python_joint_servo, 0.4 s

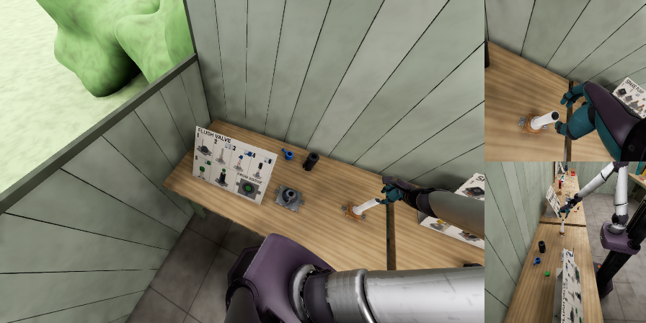R joints 42 27 24 115 8 4 -27, 522 -130 219, 0 0 -100, 100 -8 0, 36, tips 15 21 124, 24 72 125, 6 73 125, -10 40 66, -21 39 60. Torso joints 765. Base. Camera -1 194 837, 44 32 -84, 59 -81 0
arm.servo_j([0.732, 0.474, 0.424, 2.011, 0.143, 0.076, -0.471])
arm.gripper.move(0.036)
arm.move_thumb(0.015, 0.021, 0.124)
arm.move_index(0.024, 0.072, 0.125)
arm.move_middle(0.006, 0.073, 0.125)
arm.move_ring(-0.010, 0.040, 0.066)
arm.move_little(-0.021, 0.039, 0.060)
torso.move(0.765)
base.move(0.000, 0.000, 0.000)

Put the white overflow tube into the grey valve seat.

arm.servo_j([0.721, 0.550, 0.414, 2.022, 0.130, -0.007, -0.482])
arm.move_thumb(0.014, 0.021, 0.124)
arm.move_ring(-0.010, 0.040, 0.067)
arm.move_little(-0.021, 0.039, 0.059)
